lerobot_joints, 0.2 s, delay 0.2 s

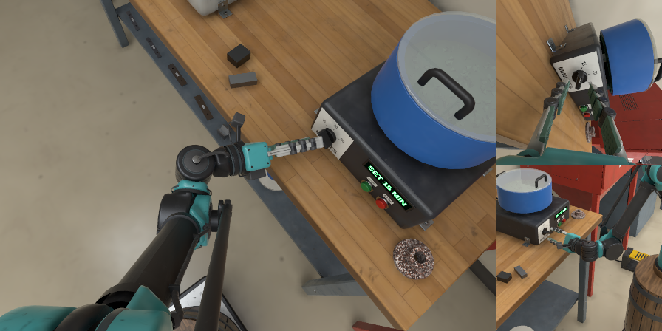R joints -51 27 151 -80 69 25, 758 262 947, 94 -30 -17, 0 -50 87, 40. Camera 445 113 1562, 26 28 -92, 80 -60 5
{"j1.pos": -50.8, "j2.pos": 26.6, "j3.pos": 151.4, "j4.pos": -79.5, "j5.pos": 69.1, "j6.pos": 24.5, "grip.pos": 34}

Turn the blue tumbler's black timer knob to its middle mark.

{"j1.pos": -47.9, "j2.pos": 27.8, "j3.pos": 151.4, "j4.pos": -79.3, "j5.pos": 65.6, "j6.pos": 24.3, "grip.pos": 21}
